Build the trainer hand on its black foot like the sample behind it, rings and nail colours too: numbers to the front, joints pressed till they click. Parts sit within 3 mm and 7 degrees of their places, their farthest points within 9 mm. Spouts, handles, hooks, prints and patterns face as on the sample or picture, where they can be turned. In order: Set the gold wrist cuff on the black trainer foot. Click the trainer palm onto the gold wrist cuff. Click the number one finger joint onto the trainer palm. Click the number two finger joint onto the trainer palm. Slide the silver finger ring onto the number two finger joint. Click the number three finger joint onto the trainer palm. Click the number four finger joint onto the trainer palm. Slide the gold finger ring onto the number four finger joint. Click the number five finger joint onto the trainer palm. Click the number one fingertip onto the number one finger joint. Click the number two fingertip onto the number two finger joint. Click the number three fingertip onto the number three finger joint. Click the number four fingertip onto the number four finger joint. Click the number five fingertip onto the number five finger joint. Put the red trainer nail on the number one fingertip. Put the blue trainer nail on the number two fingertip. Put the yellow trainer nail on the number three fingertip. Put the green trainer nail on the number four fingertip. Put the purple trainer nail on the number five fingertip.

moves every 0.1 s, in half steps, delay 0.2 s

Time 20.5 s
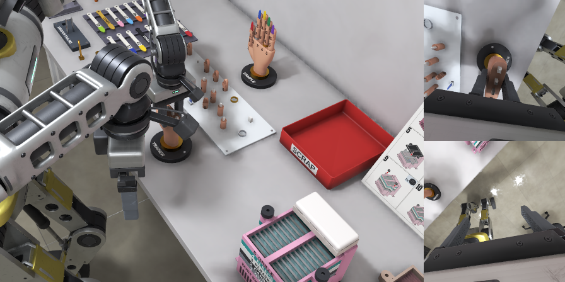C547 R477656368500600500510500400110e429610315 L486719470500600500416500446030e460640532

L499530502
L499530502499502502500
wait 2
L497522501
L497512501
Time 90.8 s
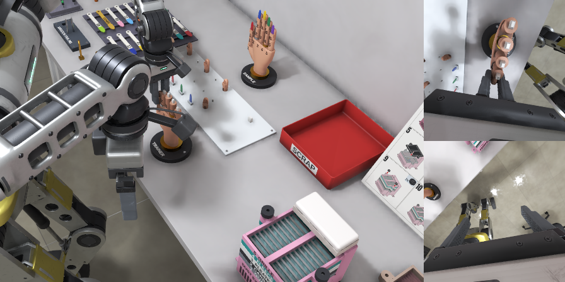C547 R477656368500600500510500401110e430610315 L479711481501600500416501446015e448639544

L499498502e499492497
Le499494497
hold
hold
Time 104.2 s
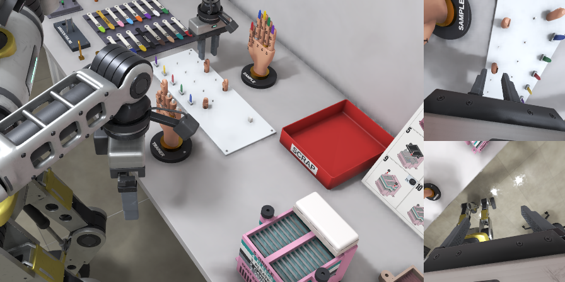C547 R477656368500600500510500400110e429610315 L509726549500600500416500446032e440650550

L500546500
L500540500
L500530500
L500520500
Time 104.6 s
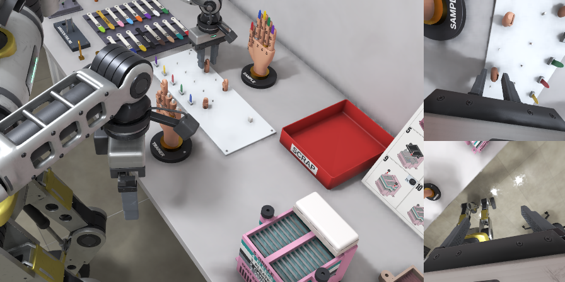C547 R477656368500600500510500400110e429610315 L509735549500600500416500446032e442653549

hold
L500502500
L500500500500500500468
Le506496499
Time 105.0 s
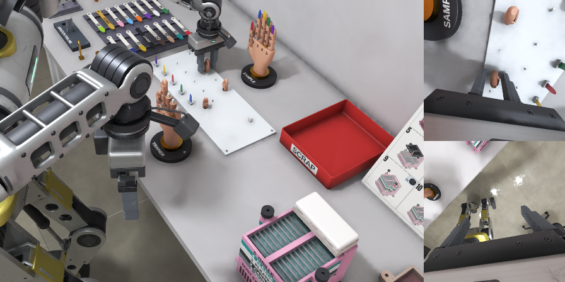C547 R477656368500600500510500400110e429610315 L509738549500600500416500446032e443655549

hold
hold
hold
L500500500
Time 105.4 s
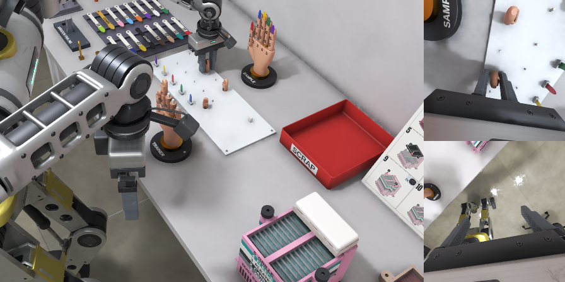C547 R477656368500600500510500400110e429610315 L509738549500600500416500446016e443654549

L500498500
L500490500
L501476498
L497454491
L494438477
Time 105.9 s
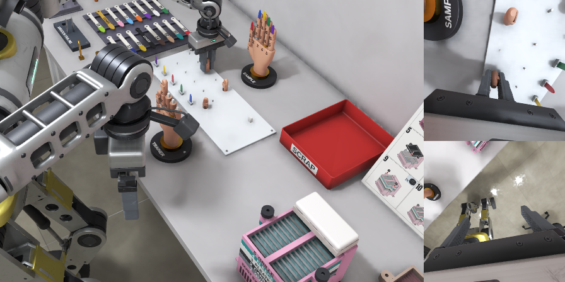C547 R477656368500600500510500400110e429610315 L509737549500600500416500446015e443654549

L484436451
L477440427
L473444415
L473446410e494472501
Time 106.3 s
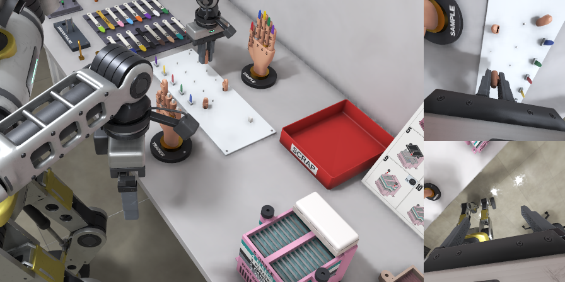C547 R477656368500600500510500400110e429610315 L507724541501600500416501446015e439649551

L472448412e498474499
L472448412e502478497
L473448410e507476493
L473448410
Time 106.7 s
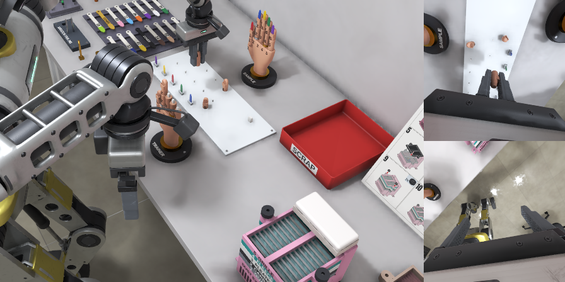C547 R477656368500600500510500400110e429609315 L501713522500600501416501446015e437643552

L472448412
L472448412
L473446410
L473448410
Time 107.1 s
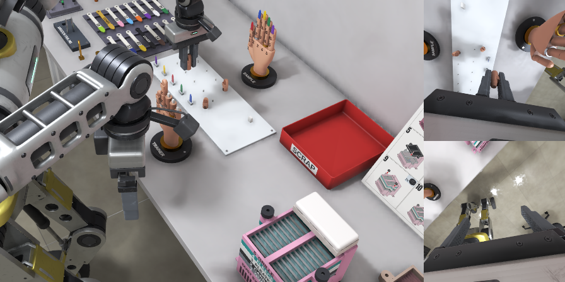C547 R477656368500600500510500400110e429610315 L495701503501600500416501446015e439638550

L473448410e532458466
L474450413
L476456421
L479468433
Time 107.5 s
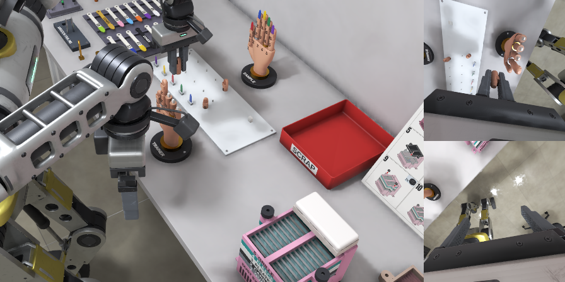C547 R477656368500600500510500400110e429610315 L489690484500600501416501446015e446631543

L487490458
L493510481
L499514494
hold
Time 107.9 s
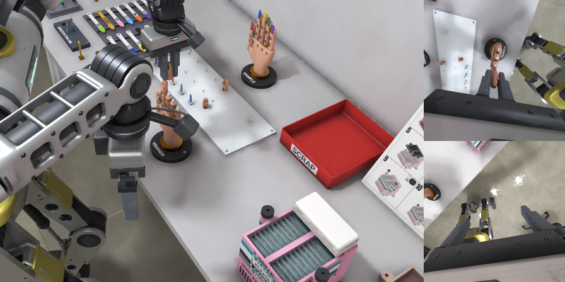C547 R477656368500600500510500400110e429610315 L485685472500600501416501446015e452625536

hold
hold
L500508500
L500520500500498500500
L500536500
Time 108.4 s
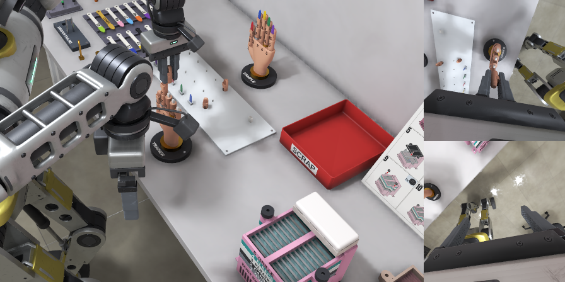C547 R477656368500600500510500400110e429610315 L485687472500600500416500446015e452626536

L500544500
L500540500
L500530500
L500526500
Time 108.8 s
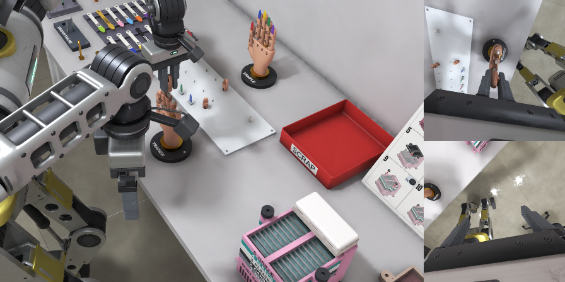C547 R477656368500600500510500400110e429610315 L485694472500600500416500445015e454629536

L499526502
L499530502
L499534502e505506496
L500528500e504504498
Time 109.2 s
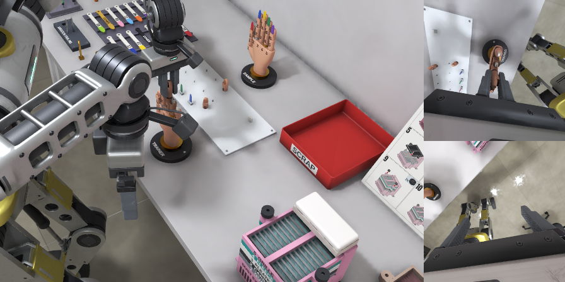C547 R477656368500600500510500401110e429610315 L485697472501600500416501445015e454631536

hold
hold
L499520502
L499512502
L499504502
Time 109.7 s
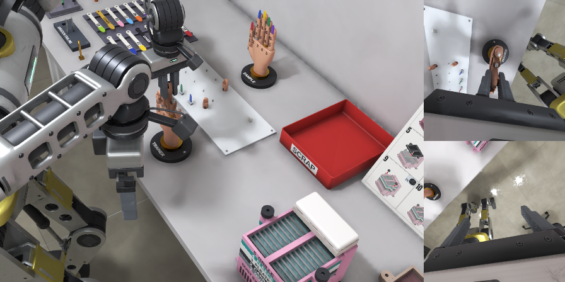C547 R477656368500600500510500400110e429610315 L485698472501600501416501445015e455630535

L500498500
L500496500
hold
hold
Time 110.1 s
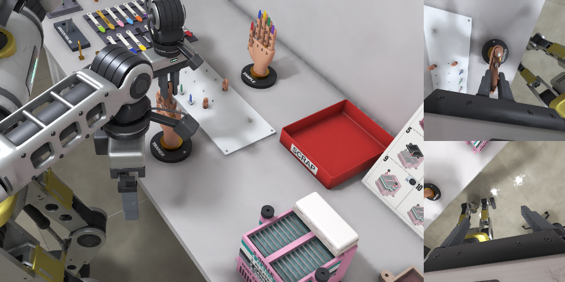C547 R477656368500600500510500400110e429610315 L485698472500600500416500445015e454631536

L500496500500500500517
hold
hold
hold
L500496500
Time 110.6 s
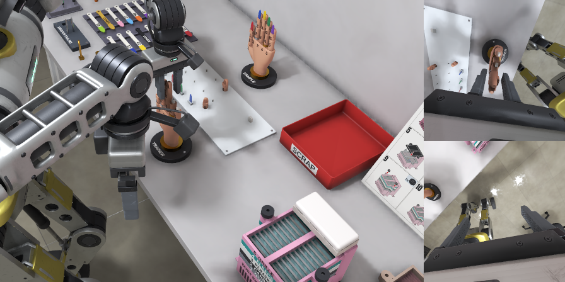C547 R477656368500600500510500400110e429610315 L485698472500600500416500445032e454630536

L500486500
L500466500
L502444501
L510430514
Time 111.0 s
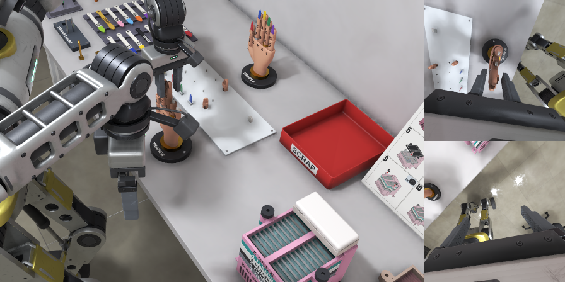C547 R477656368500600500510500400110e429610315 L485695472500600500416500445032e454630536

L522430536
L538450559
L550482577e477506523
L554516582e483518522
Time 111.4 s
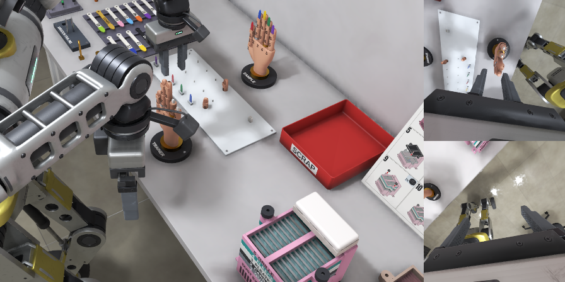C547 R477656368500600500510500400110e429610315 L489681477500600500416500445032e451626537

L552542578e489528519
L548560573e497534515
L545568566e498534513
L543574562e501534510
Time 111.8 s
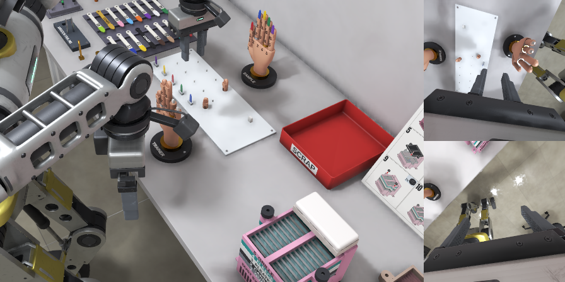C547 R477656368500600500510500400110e429610315 L500686494500600500416500445032e447629542

L541576561
L541574561
L540574563
L541574561
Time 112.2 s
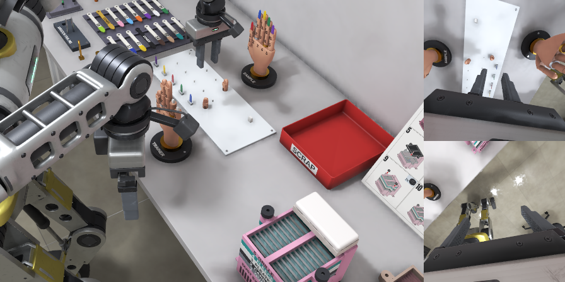C547 R477656368500600500510500400110e429610315 L509702507500600500416500445032e448637544

L541572561
L539568557
L534560549
L526546537
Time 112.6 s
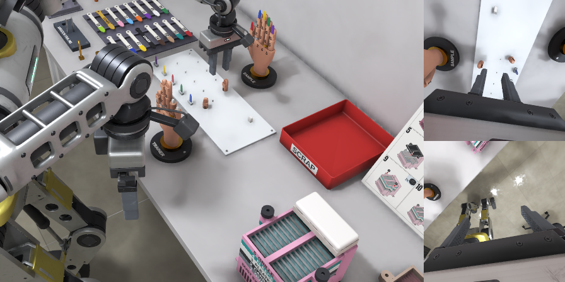C547 R477656368500600500510500400110e429610315 L518717521499600500416500445032e451645543

L518528524
L508514513
L504506505
hold
